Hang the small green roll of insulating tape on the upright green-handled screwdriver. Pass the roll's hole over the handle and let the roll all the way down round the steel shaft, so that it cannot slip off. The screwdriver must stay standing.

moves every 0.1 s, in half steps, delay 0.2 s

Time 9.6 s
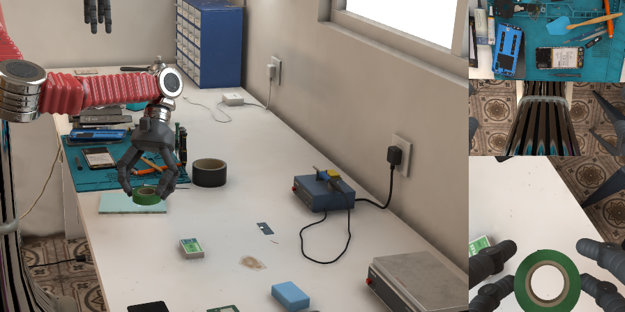C520 R460649620491582443401500516052t518466647i518534646m482536647r482464647e402593602 L413587752500600500530500405126t518574647i518426647m482426647r482574647e392539830

R527470568500486500500m500491499r500509499e549474530
R524472574500486500500e551470533
R524474587500486500500m500490499e556472542
R522478596500486500500r500510499e559472551
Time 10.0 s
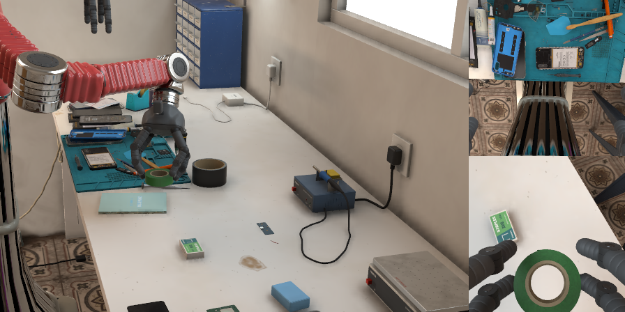C520 R466643635497582443400500505052t518466647i518534646m482536647r482464647e412588609 L413587752500600500530500405126t518574647i518426647m482426647r482574647e392539830

R519482602502486499500e558476557
R514484602502486499500m500490499e557476564
R510488602500488500500r500511499e553482569
R508488603500488500500m500489498e549486574
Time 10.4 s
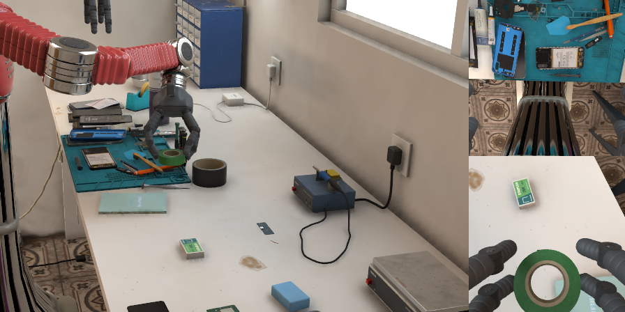C520 R471639659504582443400500493052t518466647i518534646m482536647r482464647e425583621 L413587752500600500530500405126t518574647i518426647m482426647r482574647e392539830

R504492604500488500500r500511498e544482574
R501494603502490499500m500488498e543470579
R500494606502490499500r500512498e541460587
R499494607500490500500e537454597
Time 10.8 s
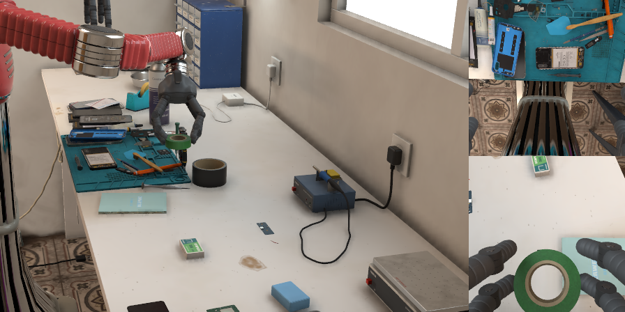C520 R473638679508582443401500486052t518466647i518534646m482536647r482464647e436578638 L413587752500600500530500405126t518574647i518426647m482426647r482574647e392539830

R496496606501490502500m500488498e530450601 L497498499
R495494604503492501500m500487498r500513498e522448603
R492494603502492499500e513450603
R490496604502492499500r500513497e506460607
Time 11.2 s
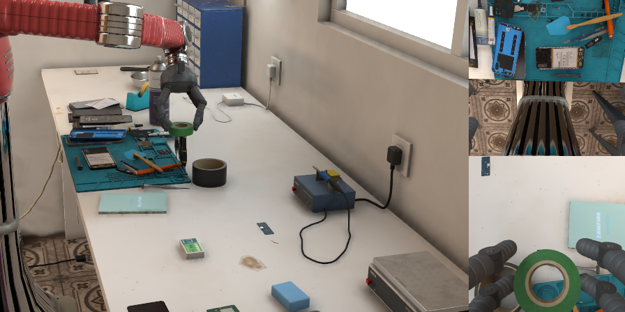C520 R473638703512582444402500479052t518466647i518534646m482536647r482464647e443567660 L413587752500600500530500405126t518574647i518426647m482426647r482574647e392539830

R491496602500492500500m500487497r500514497e499488599
R491496602500492500500m500486497e494500598
R489498594502492499500e489494594
R490496579502494499500r500514497e485490575
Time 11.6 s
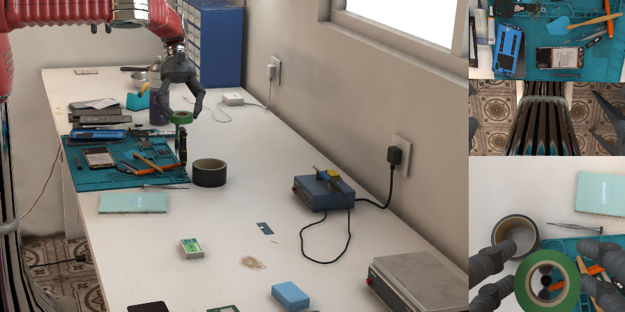C520 R471638725515582444404499474052t518466647i518534646m482536647r482465647e443563683 L413587752500600500530500405126t518574647i518426647m482426647r482574647e392539830

R493496557e487496554
R495498535m500485497r500515497e491504533
R497498515500498500500
hold
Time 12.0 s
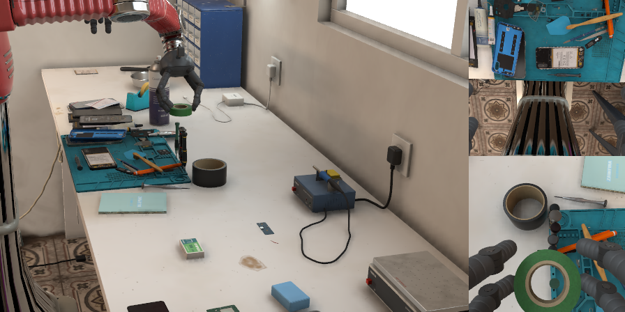C520 R470638739517582445404500471052t518466647i518534646m482536647r482465647e440562697 L413587752500600500530500405126t518574647i518426647m482426647r482574647e392539830

Rm500484497
hold
Rr500516497
R496496498
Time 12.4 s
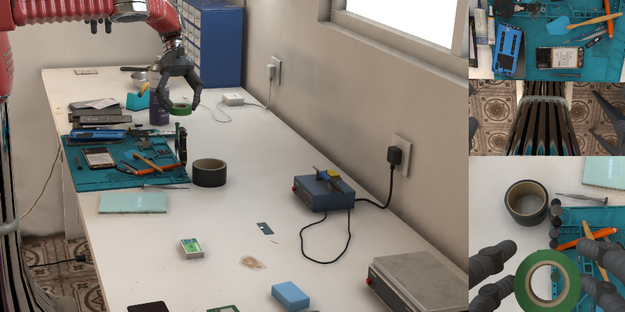C520 R470638739517582445405500470052t518466647i518534646m482535647r482465647e440562697 L413587752500600500530500405126t518574647i518426647m482426647r482574647e392539830

R490498494m500483497
R485502495
R488508495r500517497
R491518496
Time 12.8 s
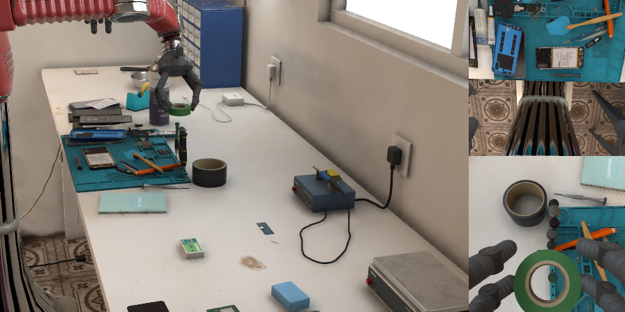C520 R468639739517582445405500470052t518466647i518534646m482535647r482465647e440562696 L413587752500600500530500405126t518574647i518426647m482426647r482574647e392539830

R495530499m500482497
R497542499
R497554499m500482496
R497560499r500518496
